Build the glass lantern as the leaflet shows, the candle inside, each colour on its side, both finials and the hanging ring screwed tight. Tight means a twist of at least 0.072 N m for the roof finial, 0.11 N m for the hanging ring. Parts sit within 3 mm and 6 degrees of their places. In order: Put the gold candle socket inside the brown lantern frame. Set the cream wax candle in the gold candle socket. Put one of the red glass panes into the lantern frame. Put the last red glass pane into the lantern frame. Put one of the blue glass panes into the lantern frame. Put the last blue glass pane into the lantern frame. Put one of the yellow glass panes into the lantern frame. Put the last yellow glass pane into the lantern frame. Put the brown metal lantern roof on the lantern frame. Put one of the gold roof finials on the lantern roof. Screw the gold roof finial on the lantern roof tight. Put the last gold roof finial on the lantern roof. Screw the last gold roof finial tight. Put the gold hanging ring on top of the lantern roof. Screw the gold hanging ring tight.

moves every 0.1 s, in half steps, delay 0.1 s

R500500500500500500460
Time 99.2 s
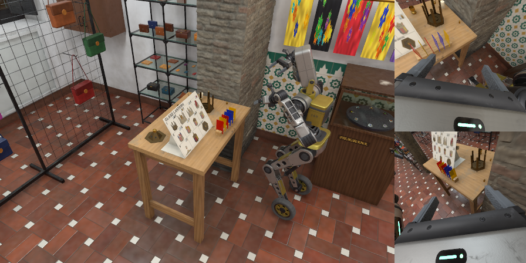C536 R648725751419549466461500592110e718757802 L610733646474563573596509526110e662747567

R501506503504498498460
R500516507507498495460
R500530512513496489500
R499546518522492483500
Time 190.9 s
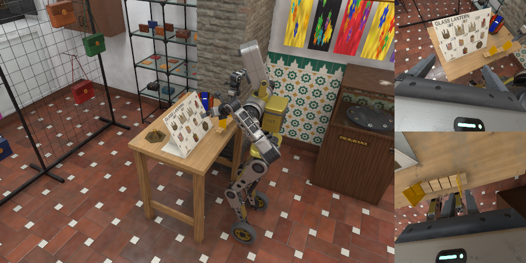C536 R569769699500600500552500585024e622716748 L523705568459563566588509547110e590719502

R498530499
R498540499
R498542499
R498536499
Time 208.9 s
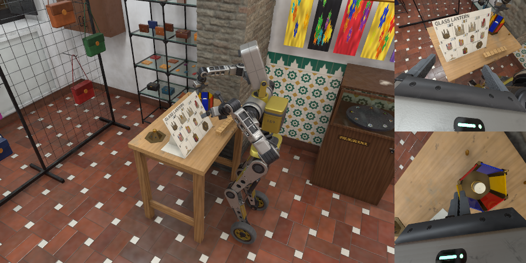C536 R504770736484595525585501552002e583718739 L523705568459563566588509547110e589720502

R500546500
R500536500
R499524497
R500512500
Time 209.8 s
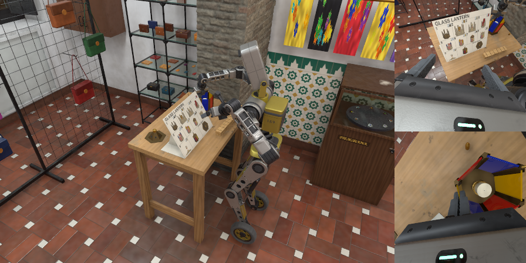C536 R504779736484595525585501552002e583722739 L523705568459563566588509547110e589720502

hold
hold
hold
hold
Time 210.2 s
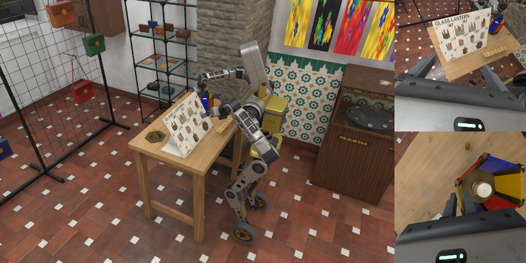C536 R504779736484595525585501552018e583722739 L523705568459563566588509547110e589720502

hold
hold
R500488500
R500472500
R505452496500498500500
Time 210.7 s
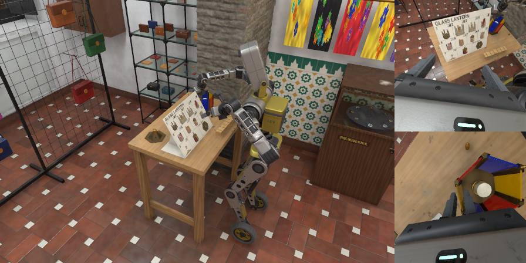C536 R504777736484595525585501552018e583721739 L523705568459563566588509547110e589720502

R514440492500494500536
R534438481500484500500
R555440469500476500500
R569444461500472500500
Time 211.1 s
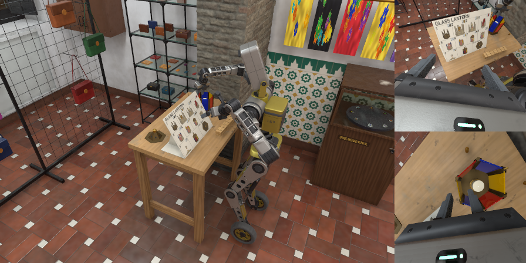C536 R509764733481595524580501560054e590716742 L523706568459563566588509547110e589720502

R573446457502468501500e564474521
R577446455502466501500
R580446454501466498500
R576450456501468498500
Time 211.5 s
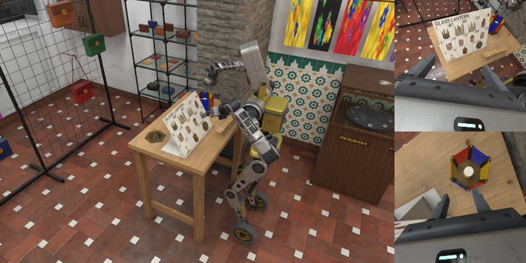C536 R524753725475595520566501575054e601712746 L523705568459563566588508547110e589720502

R570454459500470500500
R552464470500478500500
R533478480500486500500
R515490490
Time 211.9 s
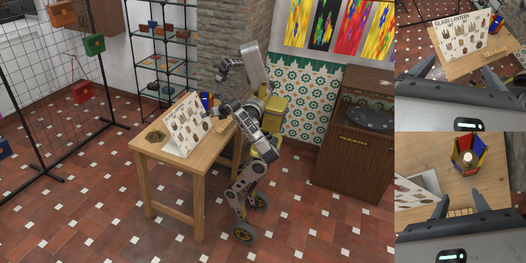C536 R539743716471594516548500588054e613709747 L523705568459563566588509547110e589720502

R504498498499498497500
hold
hold
hold
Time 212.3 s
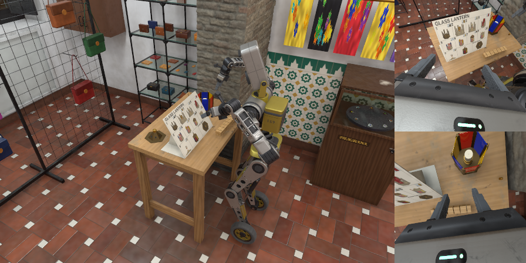C536 R540742716471595515546500589054e613709747 L523705568459563566588509547110e589720502

B499500504
B499500509
B498500516
B497500523
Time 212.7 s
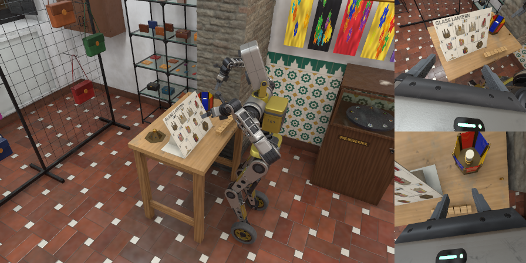C536 R539742715471595514545500589054e611709747 L524705567458563565587509548110e591720502

B495500529
R501500498 L501500498 B494500535
B494500541
B493499547
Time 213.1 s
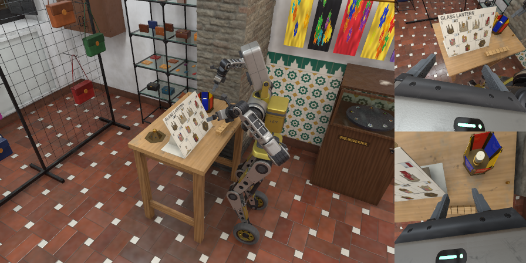C536 R532742706470595511535500594054e598709746 L532705558451563560582509557110e607720499

R498500499 L500500500 B492499552
B492500557
B491500562
B490499566
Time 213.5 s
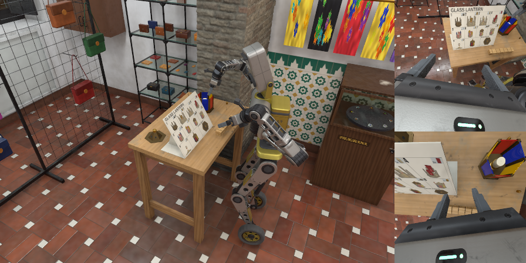C536 R521742691469595506519500598054e579709741 L546705545442563552571509570110e632720500

R500500500 B489499570
B489499574
L501500498 B489499576
B489499578
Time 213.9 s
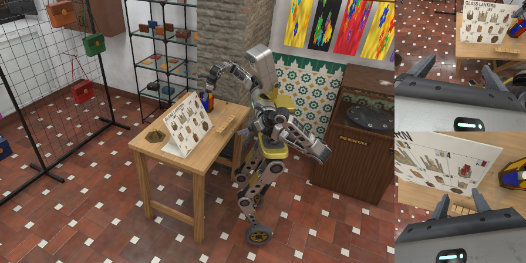C536 R513742672468595500500500600054e563709733 L566705533433563540557509582110e655720505

B488500580
B488500582
B488499583
B487499583
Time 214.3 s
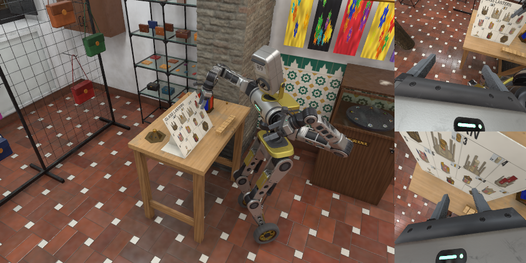C536 R508742642469595491473500596054e536709712 L597705522425563520532509594110e694720523

B487499583
B488499582
B488499580
B488499578
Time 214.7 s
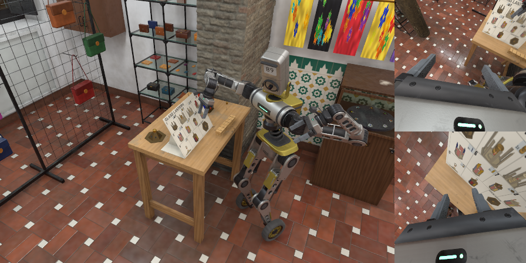C536 R510742614472595484449500586054e520709689 L627705521422563500507509599110e720720546

B489499577
B489499574
B490499570
B490499566
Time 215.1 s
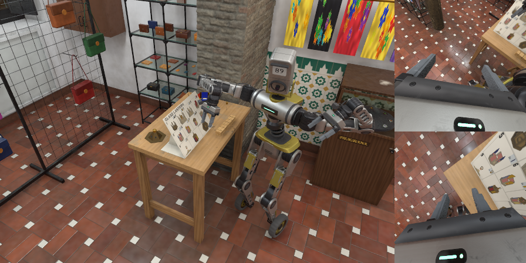C536 R519742590477595478430500572054e511709666 L653705527425563482483509598110e738720572

B491500562
B491500557
B492500552
B493500547
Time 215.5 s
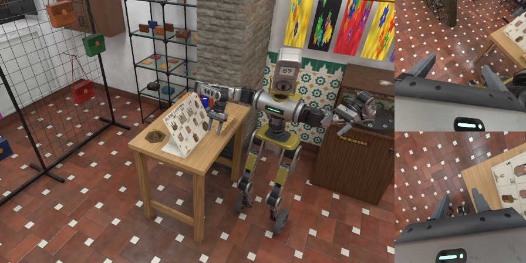C536 R529742573481595474418500558054e507709647 L673705536429563468465509593110e748720595

R499500502 L498500499 B494500542
B495499536
B496499529
L497500501 B496500523
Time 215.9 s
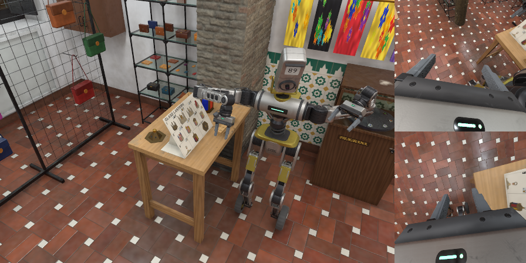C536 R538742563485595472412500547054e507709634 L685705543434563460454509588110e752720610

B497500517
R499500502 B499500510
L498500499
B505500500
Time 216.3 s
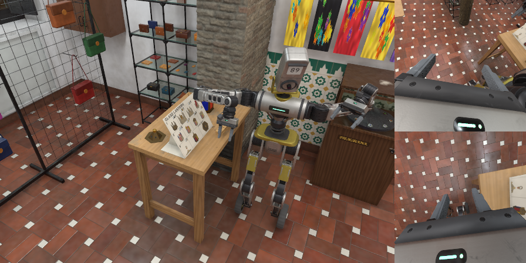C536 R541742559486595471410500543054e507709631 L689705547436563457450509586110e753720615

B514500501
B524500502
B533500502
B541500502
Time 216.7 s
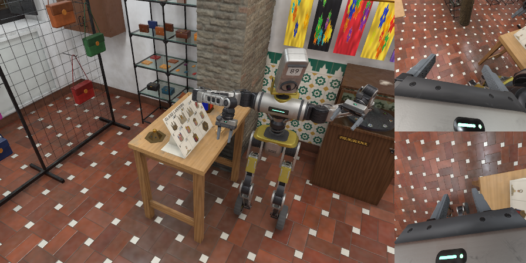C536 R539742554486595471410500543054e505709626 L687705542436563456450509586110e751720610

B548500503
B553501503
B559501503
B563500504
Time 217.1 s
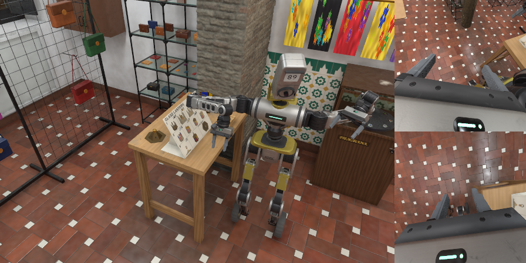C536 R531742535486595471409500542054e496709606 L679705523436563456449509586110e743720592

B566500504
B567500504
B567500504
B566500504
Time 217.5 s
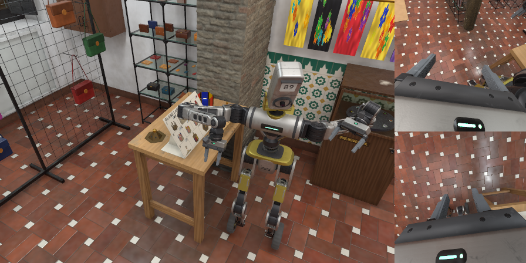C536 R519742503487595471409500541054e482709570 L667705494437563455448509585110e728720560

B564500504
B560501504
B555501503
R502498501 B550500503
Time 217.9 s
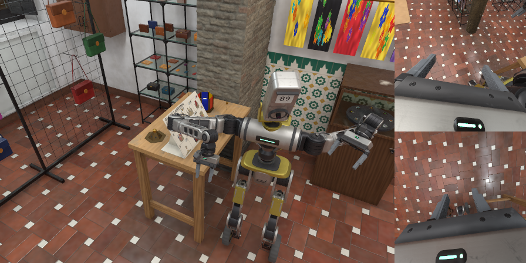C536 R510742479487595471408500540054e474709550 L658706471437563455447509585110e720720542

B543500502
B535500502
B526500502
B517500501
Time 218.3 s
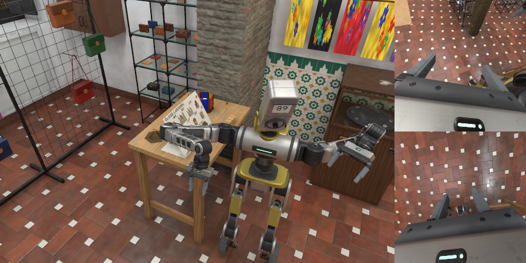C536 R503742460487595471408500539054e466709531 L652706453438563454447508584110e713720525

B508500500
B503500498
B504500493
B509500485
